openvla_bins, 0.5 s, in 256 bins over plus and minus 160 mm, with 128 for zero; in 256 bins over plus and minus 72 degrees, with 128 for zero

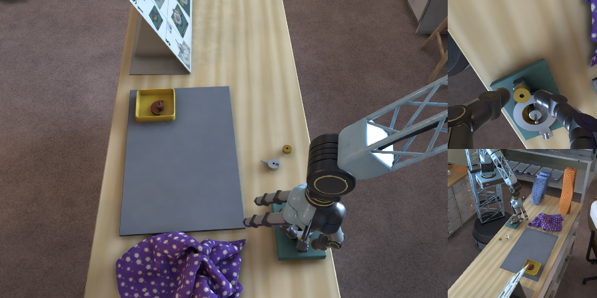R 178 194 963, -2 60 80, -89 -37 26, 33, tips 0 -29 176, 30 124 158, 0 27 178, -30 124 157. Camera 952, 2 -60 -80

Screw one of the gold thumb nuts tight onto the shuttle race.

129 128 128 130 69 51 55 128 128 128 128 128 128 128 128 128 128 128 128
